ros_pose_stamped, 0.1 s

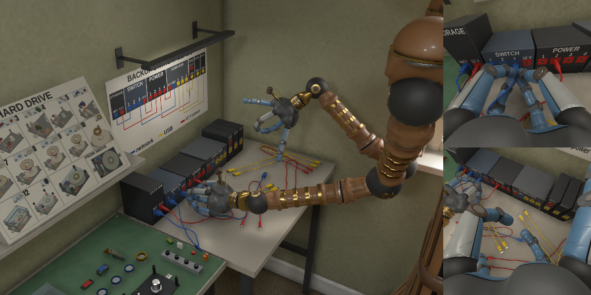R 663 -157 224, 66 34 -67, -9 -85 -52, 29, tips 0 -24 163, 146 0 157, 0 24 162, -143 0 160. L 786 148 54, 97 4 -23, 18 -77 61, 1, tips 0 10 178, 14 0 175, 2 -11 178, -9 -1 177. Base. Camera -9 1230 1011, 45 -74 -49, -85 -52 0
right_pose: {position: {x: 0.6628, y: -0.1568, z: 0.2239}, orientation: {x: -0.904, y: 0.135, z: -0.326, w: 0.239}}
right_gripper: {position: 0.0286}
right_thumb: {thumb_x: 0.0000, thumb_y: -0.0242, thumb_z: 0.1629}
right_index: {index_x: 0.1462, index_y: -0.0001, index_z: 0.1571}
right_middle: {middle_x: 0.0003, middle_y: 0.0240, middle_z: 0.1624}
right_ring: {ring_x: -0.1431, ring_y: -0.0001, ring_z: 0.1602}
left_pose: {position: {x: 0.7860, y: 0.1480, z: 0.0537}, orientation: {x: 0.733, y: 0.278, z: 0.589, w: 0.195}}
left_gripper: {position: 0.0011}
left_thumb: {thumb_x: 0.0000, thumb_y: 0.0099, thumb_z: 0.1780}
left_index: {index_x: 0.0142, index_y: 0.0002, index_z: 0.1747}
left_middle: {middle_x: 0.0024, middle_y: -0.0108, middle_z: 0.1779}
left_ring: {ring_x: -0.0091, ring_y: -0.0013, ring_z: 0.1775}
base: {forward: 0.0000, left: 0.0000, turn_left: 0.000}

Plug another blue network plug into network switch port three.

right_pose: {position: {x: 0.6626, y: -0.1569, z: 0.2237}, orientation: {x: -0.904, y: 0.135, z: -0.326, w: 0.239}}
right_gripper: {position: 0.0287}
right_thumb: {thumb_x: 0.0000, thumb_y: -0.0241, thumb_z: 0.1629}
right_index: {index_x: 0.1461, index_y: -0.0001, index_z: 0.1571}
right_middle: {middle_x: 0.0003, middle_y: 0.0241, middle_z: 0.1623}
right_ring: {ring_x: -0.1463, ring_y: -0.0001, ring_z: 0.1570}
left_pose: {position: {x: 0.7924, y: 0.1480, z: 0.0532}, orientation: {x: 0.733, y: 0.278, z: 0.589, w: 0.195}}
left_gripper: {position: 0.0000}
left_thumb: {thumb_x: 0.0000, thumb_y: -0.0045, thumb_z: 0.1690}
left_index: {index_x: 0.0012, index_y: 0.0002, index_z: 0.1667}
left_middle: {middle_x: 0.0004, middle_y: 0.0102, middle_z: 0.1644}
left_ring: {ring_x: 0.0109, ring_y: -0.0003, ring_z: 0.1640}
base: {forward: -0.0001, left: 0.0000, turn_left: 0.000}
